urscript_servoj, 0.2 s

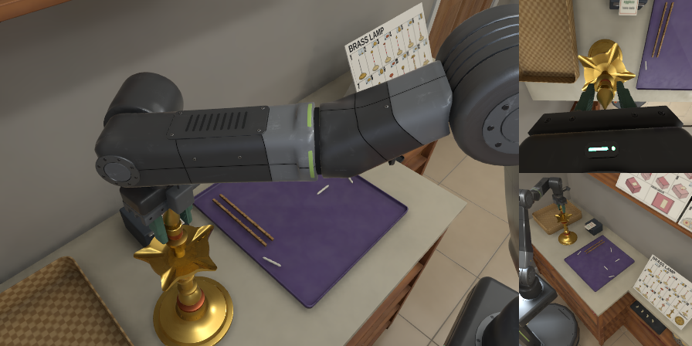R joints -33 44 56 0 80 -147, 608 271 314, 0 0 -100, -1 -100 0, 41. Torso joints 503. Base. Camera 265 489 835, 43 -54 -72, -78 -63 1
servoj([-0.5673, 0.7598, 0.9848, -0.0028, 1.3953, -2.5592])
rq_move(160)
set_torso([0.503])
set_base([0.000, 0.000, 0.0000])

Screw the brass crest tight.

servoj([-0.5676, 0.7608, 0.9829, -0.0030, 1.3967, -2.8555])
rq_move(253)
